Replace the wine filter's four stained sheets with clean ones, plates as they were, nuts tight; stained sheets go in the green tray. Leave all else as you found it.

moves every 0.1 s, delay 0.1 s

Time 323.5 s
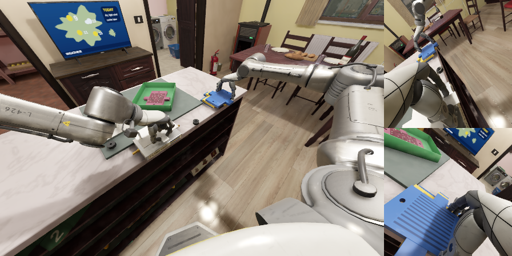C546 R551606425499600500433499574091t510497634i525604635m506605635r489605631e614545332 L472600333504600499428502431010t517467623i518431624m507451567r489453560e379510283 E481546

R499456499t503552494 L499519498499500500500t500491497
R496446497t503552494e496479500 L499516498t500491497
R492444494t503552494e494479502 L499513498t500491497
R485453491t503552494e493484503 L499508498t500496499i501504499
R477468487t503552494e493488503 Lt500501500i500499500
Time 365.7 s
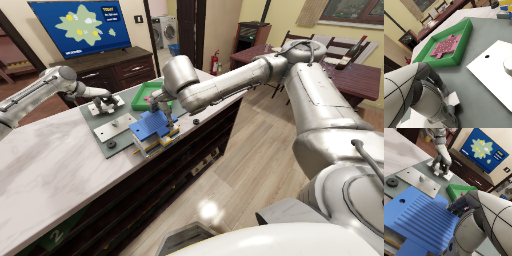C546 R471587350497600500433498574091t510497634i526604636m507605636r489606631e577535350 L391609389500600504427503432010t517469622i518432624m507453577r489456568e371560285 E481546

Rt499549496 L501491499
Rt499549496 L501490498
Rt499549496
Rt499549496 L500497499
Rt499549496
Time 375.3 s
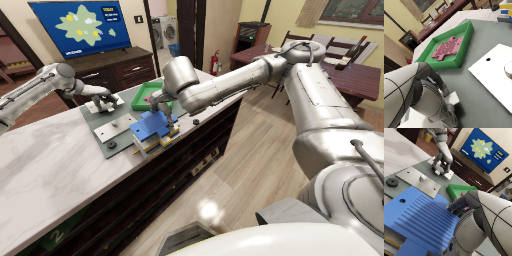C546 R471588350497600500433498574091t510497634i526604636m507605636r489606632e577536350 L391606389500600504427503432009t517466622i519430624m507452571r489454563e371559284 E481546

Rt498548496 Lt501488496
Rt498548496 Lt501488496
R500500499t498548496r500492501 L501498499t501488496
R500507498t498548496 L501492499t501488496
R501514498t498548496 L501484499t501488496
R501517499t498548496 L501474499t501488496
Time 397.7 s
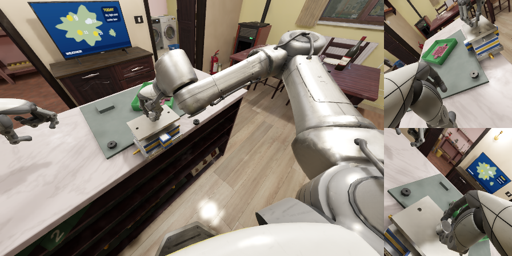C546 R465579344495599513420488559014t516536633i528571636m504561634r489546560e574531351 L381578319500600500447500415028t515480622i516419624m507453580r489457571e349530213 E481546

R501498499499497501500t501536483
R501500499499498501500t501536483
R501502498t501536483
R501504498t501536483
R501504499500499500500t500536483
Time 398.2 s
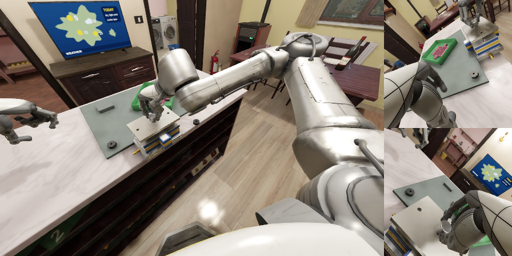C546 R465581344494599510417490555014t516536633i528571636m504561634r489546560e575532350 L381578319500600500447500415028t515480622i516419624m507453580r489457571e349530213 E481546

R502502499t500536483
R502499499t500536483
Rt500536483
Rt500536483
Rt500536483
Rt500536483
Rt500536483
R501497498t500536483
Rt499536483
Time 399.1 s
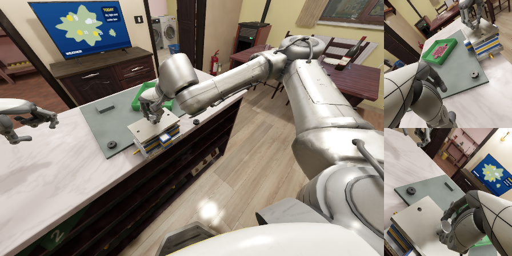C546 R465583344495599510417490554014t516536633i528571636m504561634r489546560e575533351 L381578319500600500447500415028t515480622i516419624m507453580r489457571e349530213 E481546

Rt499536483
Rt499536483
Rt499536483
R502501499t499536483e501500500
R502507500499501500500t499536483e500504501
R502510500498501500500t499536483e499508501
R501508500t499536483e499508501
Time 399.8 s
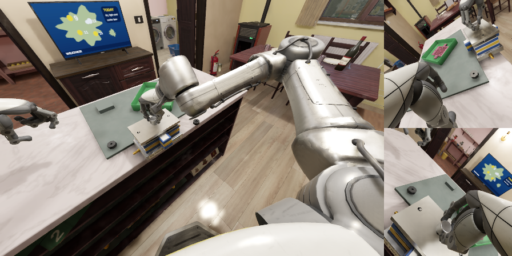C546 R465584344495599510417490555014t516536633i528571636m504561634r489546560e575534351 L381578319500600500447500415028t515480622i516419624m507453580r489457571e349530213 E481546

R501506499t498519493i495482494m502492496e500506501
Rt500501500i500500501m500500499e499503501
Rt500499500i500501500m500501500
hold
Rt500500499i499500499m500501500
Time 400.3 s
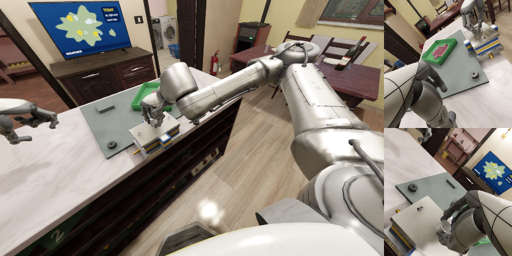C546 R465588344495599509417491555018t516534633i529574637m503563634r489546560e575536351 L381578319500600500447500415028t515480622i516419624m507453580r489457571e349530213 E481546

Rt500499500
Rt499496500i499503500m500505500r500500501
Rt499492500i498506499m500513500r500498505
Rt498490501i498508499m501519501r500497507
Rt498489500i498508499m503517500r500498507
Rt499493501i499503500m503508501r500499506
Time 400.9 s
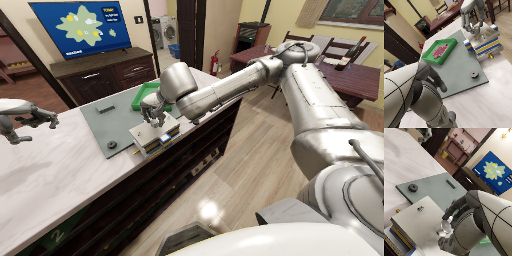C546 R465588344495599509417491555035t515526633i527580636m504576635r489544565e575536351 L381578319500600500447500415028t515480622i516419624m507453580r489457571e349530213 E481546

Rm502501500
Ri500498500r500500502
Ri500499500
hold
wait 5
R503493500
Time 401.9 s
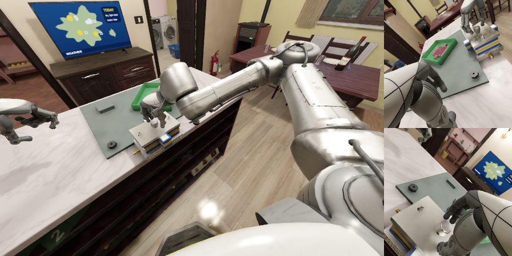C546 R465588344495599509417491555047t513519634i526583635m507583635r489543571e575536351 L381578319500600500447500415028t515480622i516419624m507453580r489457571e349530213 E481546

R504482502
R513477509500501500500t499497500i500503500m500503500
R526481519499502500500t499493499i500507500m500507500
R537488527498503499500t498490499i500509500m500510500
R542493532498504499500t498489500i500510500m500510500e541491482
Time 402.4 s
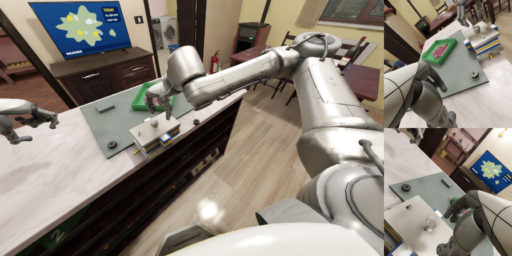C546 R472580350495600508418492557057t513514634i526588635m507588635r489543571e582531349 L381578319500600500447500415028t515480622i516419624m507453580r489457571e349530214 E481546

R542497532498504499500t498490500i500510500m500510500
R541498531498504499500t498490500i500511500m500510500
R541497531498504498500t498490500i500511500m500511500
R541496532498503498500t499491500i500509500m500509500
R542497532498503499500
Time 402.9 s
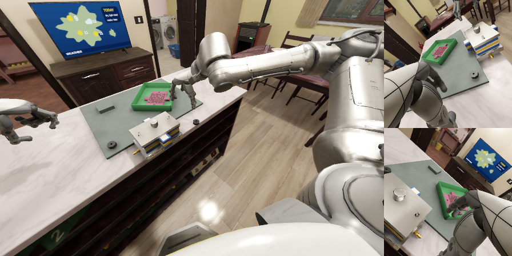C546 R493578366498600504422496563092t510497634i526606636m507605635r489543571e602528338 L381578319500600500447500415028t515480622i516419624m507453580r489457571e349530213 E481546

R542497532498504499500
R537497528498504499500e515494486
R530497523499503498500
R520498515500502499500
hold
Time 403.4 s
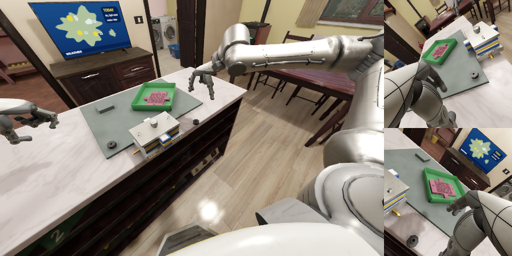C546 R512577381500600500426500567099t509493634i526609636m507609635r489543571e613525330 L381578319500600500447500415028t515480622i516419624m507453580r489457571e348530213 E481546

R502499500
hold
hold
hold
hold
hold
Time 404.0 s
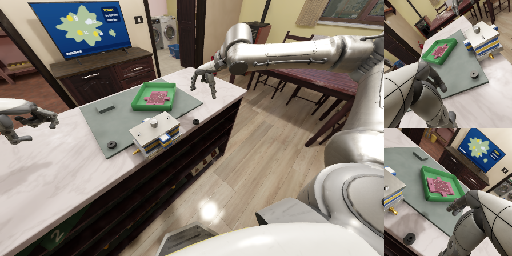C546 R513577382500600501426499567099t509493634i526609636m507609635r489543571e614525329 L381578319500600500447500415028t515480622i516419624m507453580r489457571e348530213 E481546

R500500499
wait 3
Ri499500500m500499500
Rt500499500i497501500m499484499
Rt500498499i494502499m498455483
Rt500497499i493502499m500445458
Ri494502499m501462452
Rm502486466
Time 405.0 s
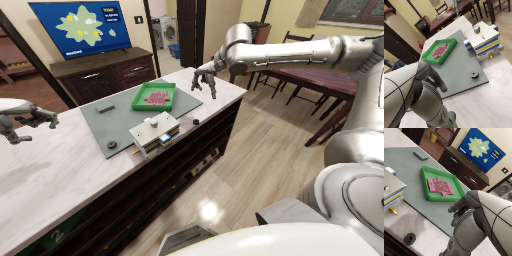C546 R513577382500600501426500567077t509492633i520609636m505561615r489543571e614525329 L381578319500600500447500415028t515480622i516419624m507453580r489457571e348530213 E481546

hold
hold
hold
Lt500501501i500499501m500500501
Lt499505506i501492507m499499513
Lt496516511i503481511m498485537
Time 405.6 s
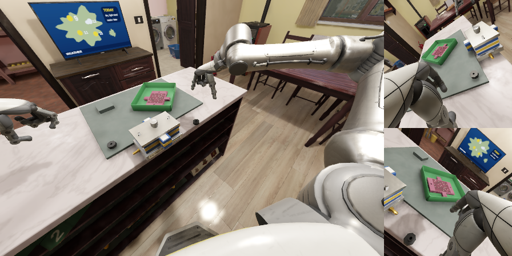C546 R513577382500600501426500567073t509490633i516612634m507547581r489543571e614525329 L381578319500600500447500415028t515480623i516418624m507453580r489457571e348530213 E481546

Lt495525510i506475509m499461549
Lt496522504i506483504m501439537
Li506493500
Lt499506498i504497499m501473502
Li502497499
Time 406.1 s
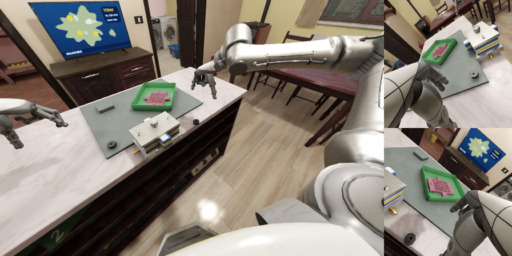C546 R513577382500600501426500567073t509490633i516612634m507547581r489543571e614525329 L381578319500600500447500415098t509507634i524390636m506396636r489457571e348530213 E481546

hold
B499497503
B497488512
B494475526
R504499499 B491463539
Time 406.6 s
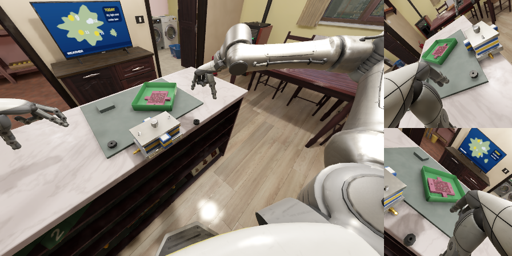C546 R513577382500600501426500567073t509490633i516612634m507547581r489543571e615525329 L381578319500600500447500415104t509511633i525390636m507387635r489457571e349530213 E481546

B489452549
B488444557
B487438563
B486437565
B487438564
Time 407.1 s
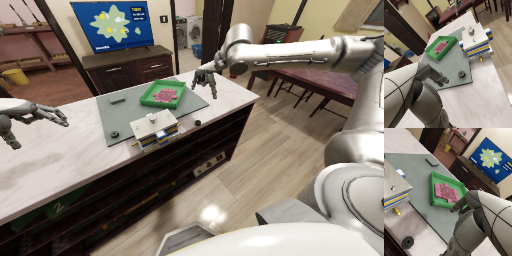C546 R513577382500600501426499567073t509490633i516612634m507547581r489543571e614525329 L381577320500600500447500415104t509511633i525390636m507387635r489457571e349530214 E481546

B488442560
B489449552
B490459542
B493471530
B496484517
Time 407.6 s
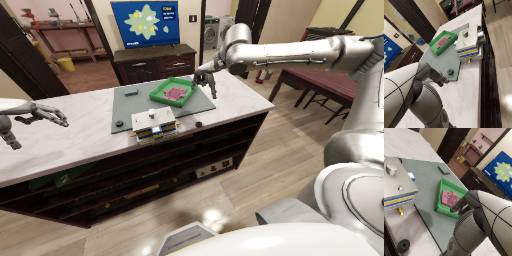C546 R512577382500600500426499567073t509490633i516612634m507547581r489543571e613525329 L381577320499600500447500415104t509511633i525390636m507387635r489457571e347530214 E481546

hold
hold
hold
hold
hold
